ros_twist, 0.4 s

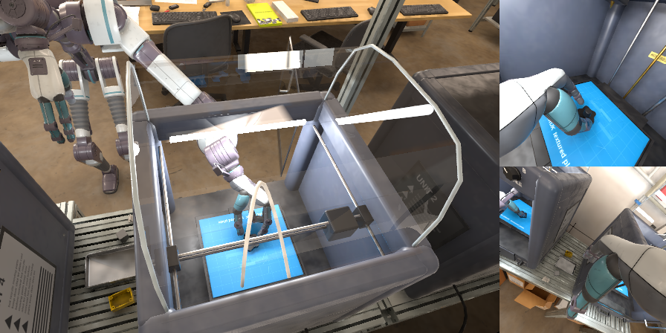R 651 111 435, 0 0 -100, 100 0 0, 119, tips 21 -14 152, 30 130 154, 6 130 155. L 970 551 195, 67 -24 -70, -33 -94 0, 24, tips 22 -27 153, 22 -88 154, 8 -54 93. Camera 1311 372 1023, -56 23 -80, 26 96 9

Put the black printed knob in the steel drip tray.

right_twist: {linear: {x: 0.001, y: -0.001, z: 0.000}, angular: {x: 0.00, y: 0.00, z: 0.00}}
right_gripper: {position: 0.119}
right_thumb: {thumb_x: 0.000, thumb_y: 0.000, thumb_z: 0.000}
right_index: {index_x: 0.000, index_y: 0.000, index_z: 0.000}
right_middle: {middle_x: 0.000, middle_y: 0.000, middle_z: 0.000}
left_twist: {linear: {x: 0.030, y: -0.012, z: -0.011}, angular: {x: 0.00, y: 0.00, z: 0.00}}
left_gripper: {position: 0.024}
left_thumb: {thumb_x: 0.000, thumb_y: 0.000, thumb_z: 0.000}
left_index: {index_x: 0.000, index_y: 0.000, index_z: 0.000}
left_middle: {middle_x: 0.000, middle_y: 0.000, middle_z: 0.000}
